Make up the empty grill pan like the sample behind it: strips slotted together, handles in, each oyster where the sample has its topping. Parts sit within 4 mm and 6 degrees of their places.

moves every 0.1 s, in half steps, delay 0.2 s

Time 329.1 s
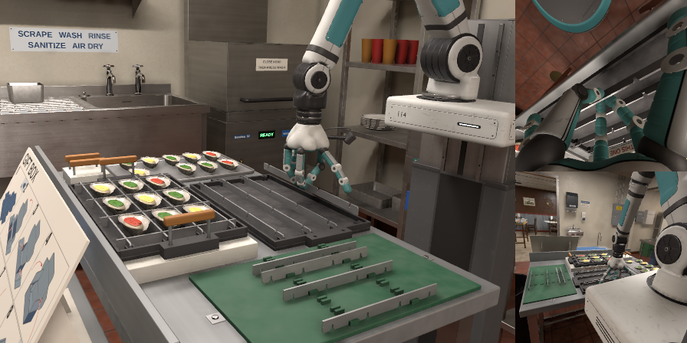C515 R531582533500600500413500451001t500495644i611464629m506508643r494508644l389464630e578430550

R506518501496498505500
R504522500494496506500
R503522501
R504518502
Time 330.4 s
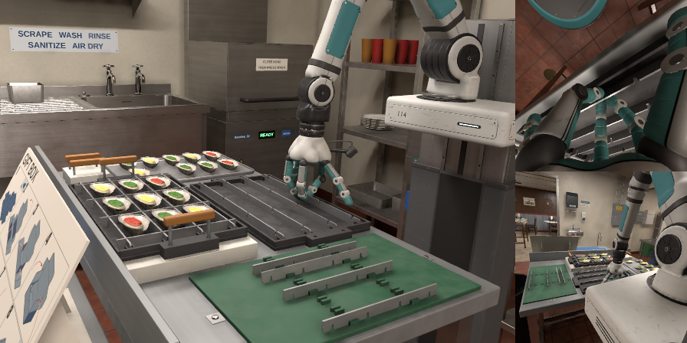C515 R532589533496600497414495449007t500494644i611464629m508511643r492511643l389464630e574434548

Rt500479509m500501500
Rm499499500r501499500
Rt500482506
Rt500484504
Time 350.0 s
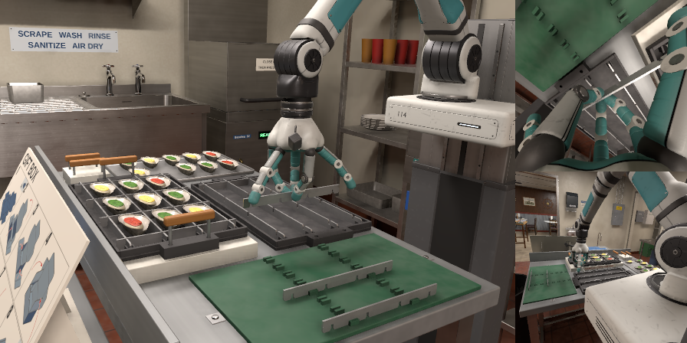C515 R518570478502600497451504587001t500495645i611464629m506508644r494508643l389464630e577440527

R464524643503500501500
R464532640504500502500
R466534634
R472530614503500501500
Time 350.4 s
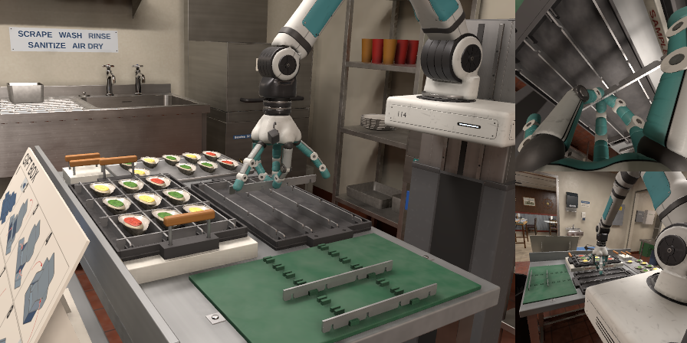C515 R510574509501600498451502587001t500495645i611464629m506508644r494508643l389464630e573437540

R478524589
R486514553
R495506526503500501500
R499502510
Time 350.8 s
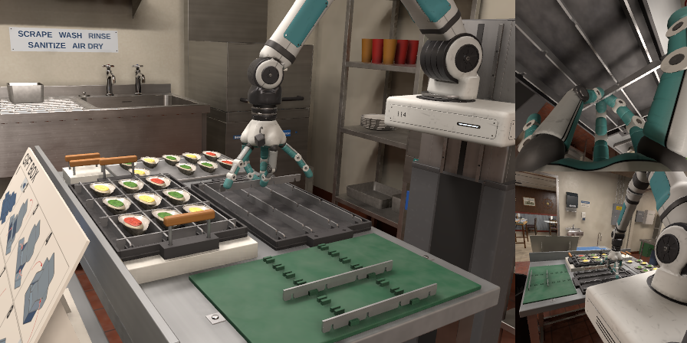C515 R505581532501600499451501587001t500495645i611464629m506508644r494508643l389464630e567439549

hold
hold
hold
hold
hold
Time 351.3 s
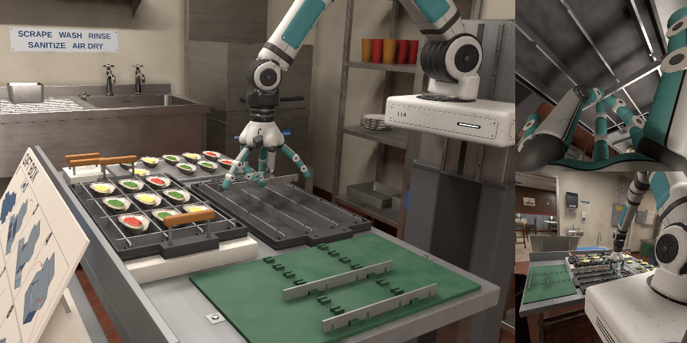C515 R504581534500600500451500587001t500495645i611464629m506508644r494508643l389464630e566439551

R502498499
hold
R502498499
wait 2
R504504502496502498500
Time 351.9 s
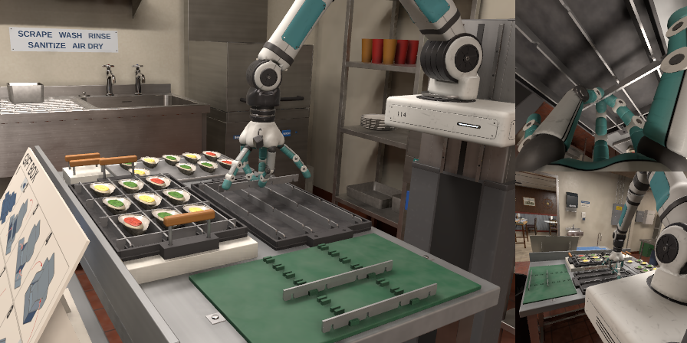C515 R504581534500600500451500587001t500495645i611464629m506508644r494508643l389464630e566439550

R504512502491504494500
R501520502490504492500
R501524502493502493500
R504524502
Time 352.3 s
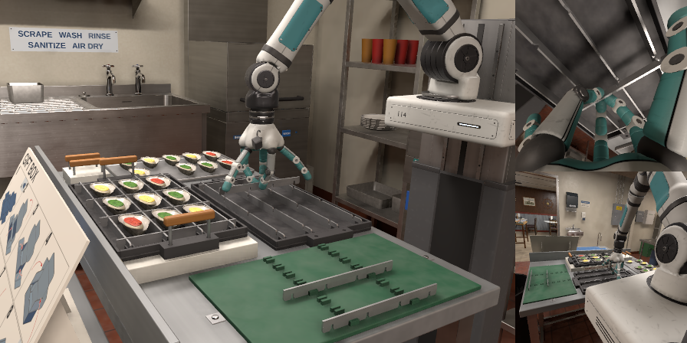C515 R504583533503600496452505588001t500495645i611464629m506508644r494508643l389464630e564440551

R501520502
R503514501
R503508501
R503504501
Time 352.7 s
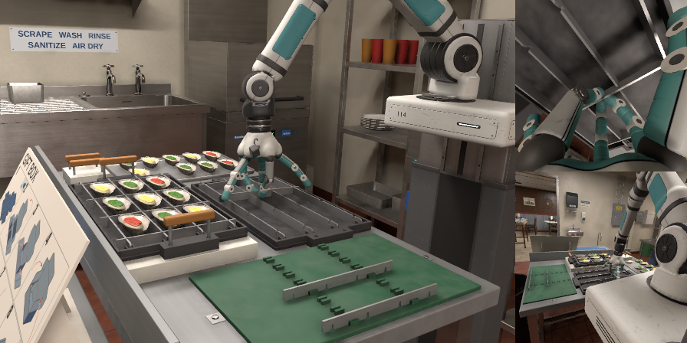C515 R504589533506600494453508588001t500495645i611464629m506508644r494508643l389464630e561444551

hold
hold
Rt500487501m505507500r495507500
Rt500489499
Rt500488499
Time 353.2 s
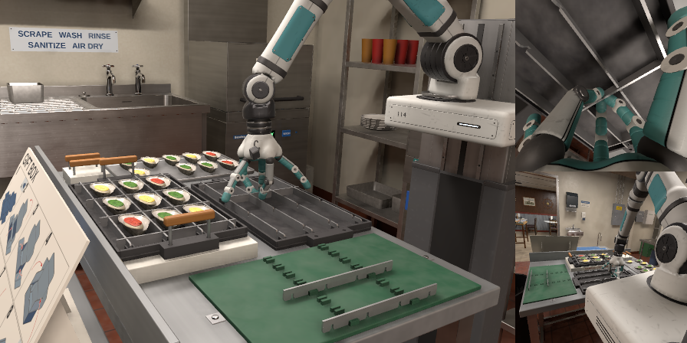C515 R505589533506600494453508588001t500495645i611464629m506508644r494508643l389464630e560445551

Rt500492501m505507501r496506501
Rt500500502m505507502r498503501
R501500502t500504502m505507502
Rr499500501
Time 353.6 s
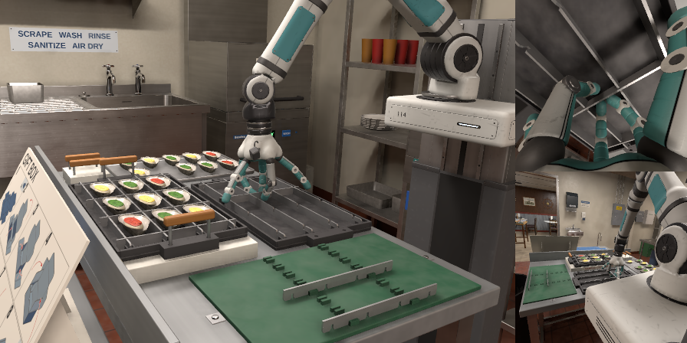C515 R505589533506600494453508588019t500482644i611464629m510514643r490514643l389464630e560445551

Rt500508500m502503503r499499501
Rt500511497m499498502r499497500
Rt500513496m496493501r500496500
Rt500507497m496492500r501498499
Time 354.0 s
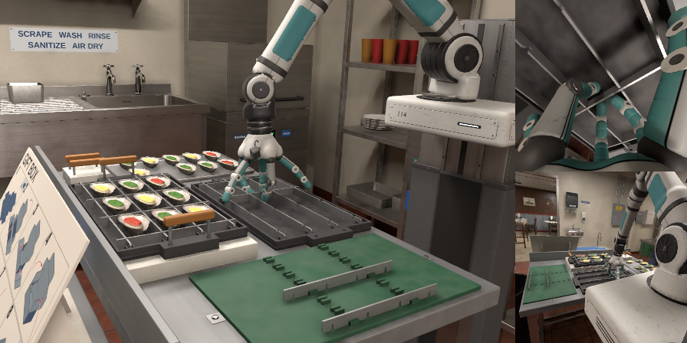C515 R505589533506600494453508588023t500484647i611464629m513519644r489516644l389464630e560445551

Rt500496501m496491499r501500500
Rt500490501m496492497r501502500
Rt500487501m497494496
R504500500t500494501m501501498r500501500
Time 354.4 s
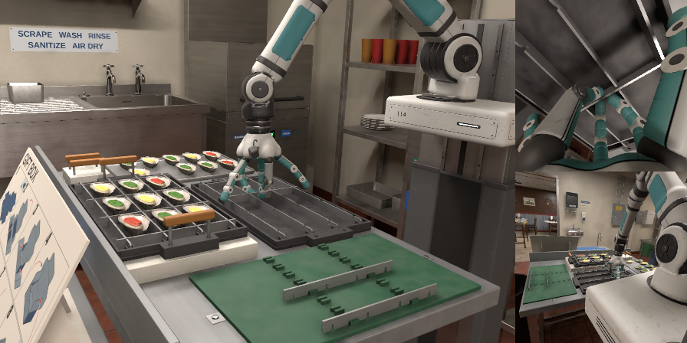C515 R504589534505600494453508588011t500492645i611464629m510513645r489513643l389464630e560444551

R503492501t500497501m504507500
R503482501t500503501m504508500r499501500
R502462499t500504500m504508501
R503446493m500502503r500500502
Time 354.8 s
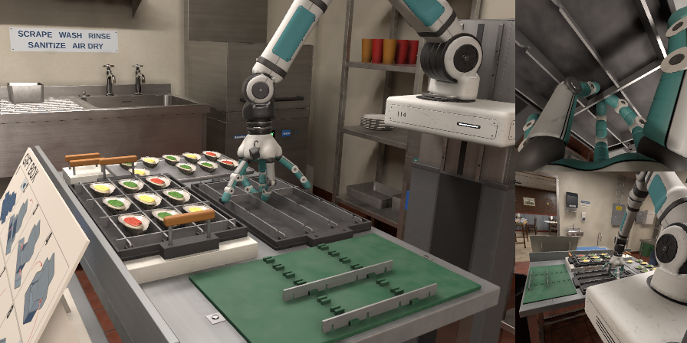C515 R505589533506600494453508588016t500483646i611464629m509511642r490514643l389464630e560444551

R510452475t500501500m498497501r501499502
R517470452m496494501r501498502
R526486416m498497501r501498501
R535494389m499499502
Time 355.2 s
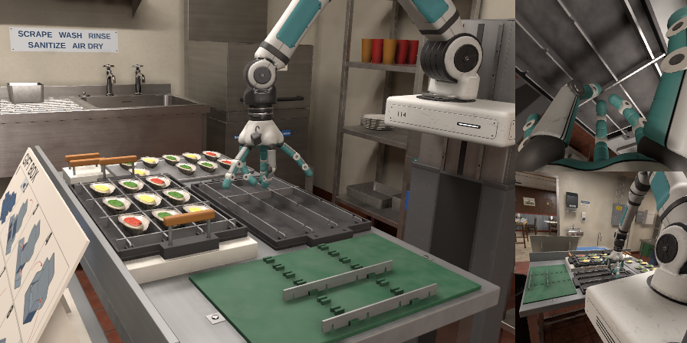C515 R505580531506600494453508588018t500487646i611464629m511516645r489515645l389464630e566439551

R540498371501498502500
R543498365m500500501r500500501
R544498362
R542498363498500501500
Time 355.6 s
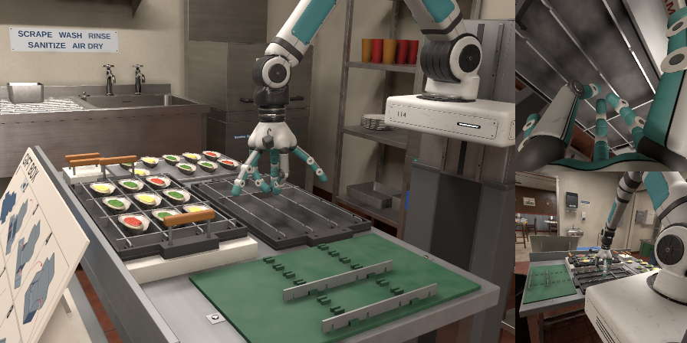C515 R512578508505600495453507588015t500486646i611464629m509513646r490513646l389464630e569439540

R542500363
R542498363498498501500
R544498362498498501500
R542498363
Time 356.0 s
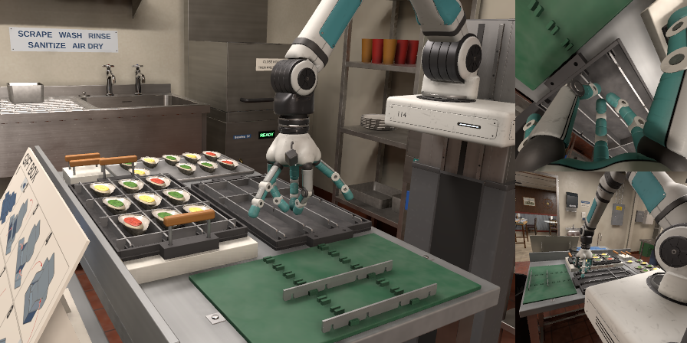C515 R520578478504600495452506588015t500486646i611464629m509513647r490514647l389464630e574443526

R542498366498498501500
R539498373
R532504393498500501500
R526512420498500501500
